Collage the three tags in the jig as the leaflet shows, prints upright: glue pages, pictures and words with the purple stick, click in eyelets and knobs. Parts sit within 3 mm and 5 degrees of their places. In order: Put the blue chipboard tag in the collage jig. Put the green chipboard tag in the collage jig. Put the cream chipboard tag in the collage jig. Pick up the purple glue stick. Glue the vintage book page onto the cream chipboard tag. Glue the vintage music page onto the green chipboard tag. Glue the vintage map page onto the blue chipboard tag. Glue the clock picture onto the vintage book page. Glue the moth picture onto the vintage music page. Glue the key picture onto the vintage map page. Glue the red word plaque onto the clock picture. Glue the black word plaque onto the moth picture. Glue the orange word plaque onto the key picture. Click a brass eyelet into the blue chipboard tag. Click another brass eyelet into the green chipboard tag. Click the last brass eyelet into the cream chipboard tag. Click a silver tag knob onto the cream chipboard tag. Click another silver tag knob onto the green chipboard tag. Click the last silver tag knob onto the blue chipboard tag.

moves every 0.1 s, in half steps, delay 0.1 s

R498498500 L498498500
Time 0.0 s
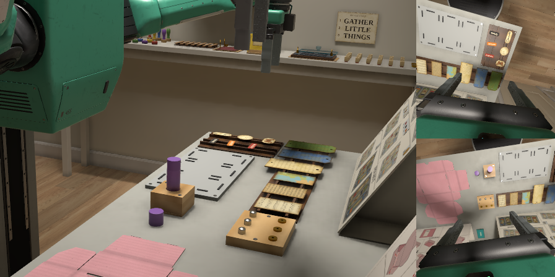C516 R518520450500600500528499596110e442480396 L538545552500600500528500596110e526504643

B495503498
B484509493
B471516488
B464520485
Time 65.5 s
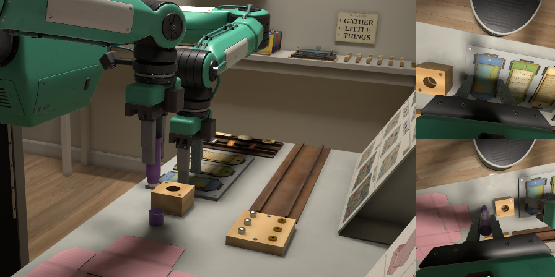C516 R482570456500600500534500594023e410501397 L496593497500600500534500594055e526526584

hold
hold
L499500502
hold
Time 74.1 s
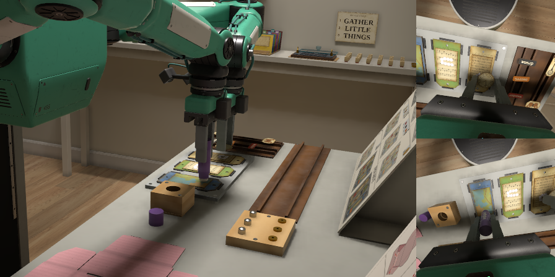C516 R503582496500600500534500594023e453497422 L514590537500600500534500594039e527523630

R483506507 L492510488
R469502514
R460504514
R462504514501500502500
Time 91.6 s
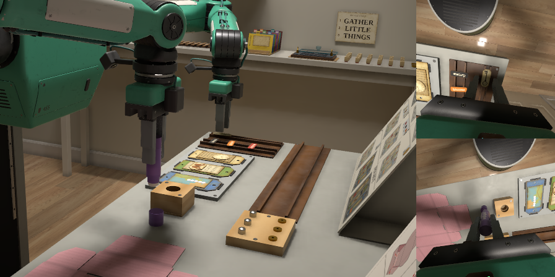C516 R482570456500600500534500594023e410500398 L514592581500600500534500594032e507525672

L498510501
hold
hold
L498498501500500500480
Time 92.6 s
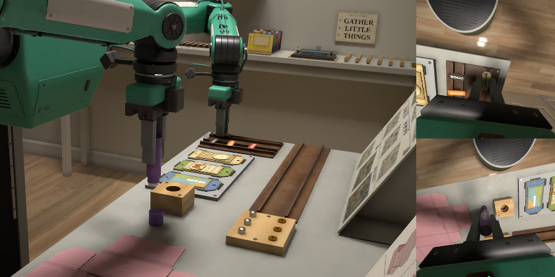C516 R482570456500600500534500594023e410500398 L514594581500600500534500594020e507526672

L497472490
L492472467
L486478441
L484486421e553486419
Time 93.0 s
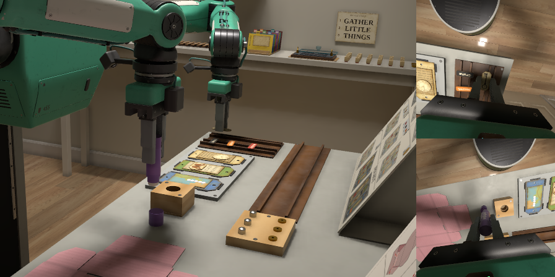C516 R482570456500600500534500594023e410500398 L513589576500600500534500594020e509524669

L480494408e556488402
L479500402
L478500400
L478498400
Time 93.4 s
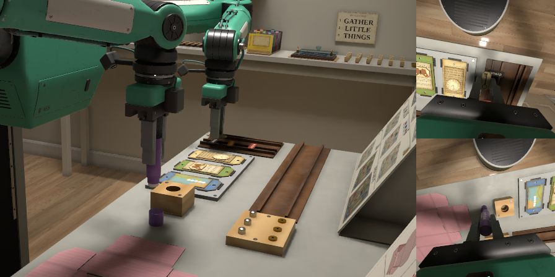C516 R482570456500600500534500594023e410501398 L509588552500600501534500594020e523522643

L477498403
L479498402e523498389
L478498400e516498388
L479500402e509502391
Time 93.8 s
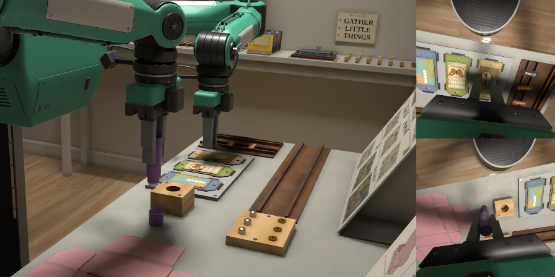C516 R482570456500600500534500594023e410500398 L505588533500600501534499594020e528522625

L479500404e502506395
L479498404e496506397
L480498406e491506402
L483502417e489506416
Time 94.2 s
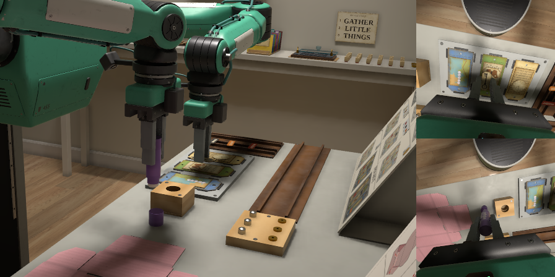C516 R482570456500600500534500594023e410500398 L501588511499600501534499594020e529523601

Re505500503 L486508433
L491512455498500499500e491512455
L492514473
L497504489
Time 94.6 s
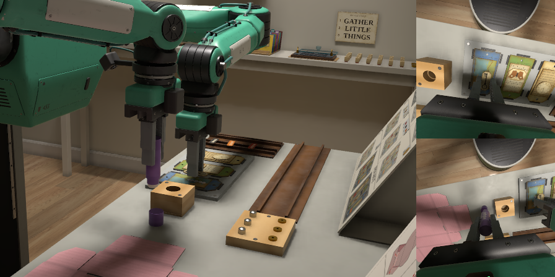C516 R482570456500600500534500594023e410500398 L498591497500600500534500594020e526525586

hold
hold
hold
hold
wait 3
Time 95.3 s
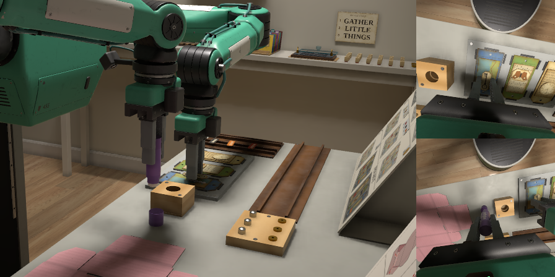C516 R482570456500600500534500594023e410499398 L498591496500600500534500594020e526525584

hold
L501504504
L501508502
L499508502
L499506502
L499504502
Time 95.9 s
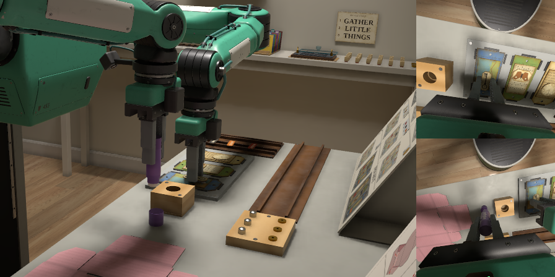C516 R482570456500600500534500594023e410499398 L498593496500600500534500594020e526526584

L499502502
hold
L499500502500500500510
L499498502500500500508
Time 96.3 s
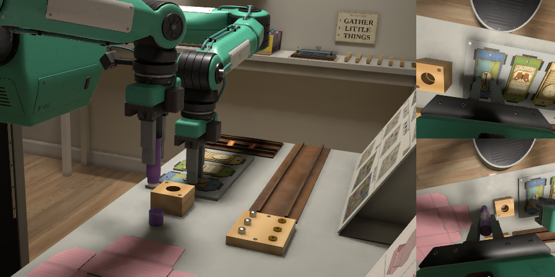C516 R482570456500600500534500594023e410499398 L498594496500600500534500594020e526526584

hold
hold
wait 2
L501494502
L501490502
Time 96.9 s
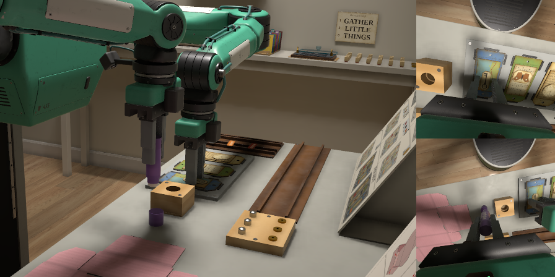C516 R482570456500600500534500594023e410499398 L498594496500600500534500594028e526526584

hold
hold
L499498502500500500485
hold
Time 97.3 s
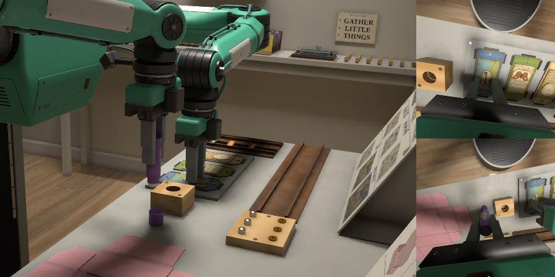C516 R482570456500600500534500594023e410499398 L498593496500600500534500594028e526526584

hold
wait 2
L498500501
L498502501
L499506502
